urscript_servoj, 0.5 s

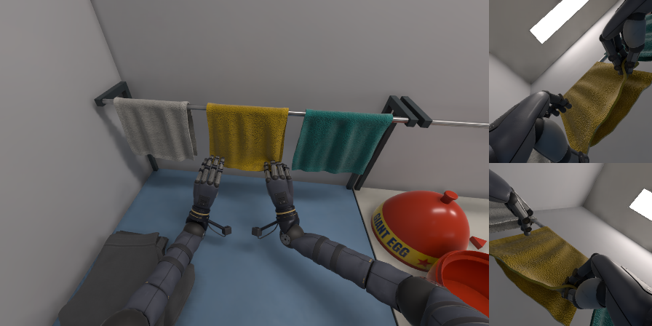R joints 34 25 -69 74 -111 -64 128, 636 -80 1029, 99 10 7, -10 27 96, 0, tips 17 42 125, 22 54 127, 2 52 126, -13 47 122, -28 49 109. L joints 21 3 -20 54 2 65 -12, 647 88 1012, 96 -19 23, 27 23 -94, 84, tips 15 3 124, 21 -96 126, 4 -96 125, -13 -96 122, -28 -95 107. Torso joints 780. Base. Head 0 42. Camera 134 0 1498, 74 0 -67, 0 -100 0
servoj([0.6008, 0.4336, -1.2038, 1.2996, -1.9431, -1.1230, 2.2277]) # right
rq_move(255) # right
set_thumb([0.017, 0.042, 0.125]) # right
set_index([0.022, 0.054, 0.127]) # right
set_middle([0.002, 0.052, 0.126]) # right
set_ring([-0.013, 0.047, 0.122]) # right
set_little([-0.028, 0.049, 0.109]) # right
servoj([0.3699, 0.0476, -0.3411, 0.9486, 0.0297, 1.1351, -0.2132]) # left
rq_move(33) # left
set_thumb([0.015, 0.003, 0.124]) # left
set_index([0.021, -0.096, 0.126]) # left
set_middle([0.004, -0.096, 0.125]) # left
set_ring([-0.013, -0.096, 0.122]) # left
set_little([-0.028, -0.095, 0.107]) # left
set_torso([0.780])
set_base([0.000, 0.000, 0.0000])
set_head([0.0002, 0.7340])

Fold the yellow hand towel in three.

set_thumb([0.020, 0.078, 0.106]) # right
set_index([0.019, 0.030, 0.115]) # right
set_middle([0.005, 0.040, 0.120]) # right
rq_move(34) # left
set_index([0.021, -0.096, 0.125]) # left
set_little([-0.028, -0.098, 0.106]) # left
set_base([0.000, 0.000, -0.0004])
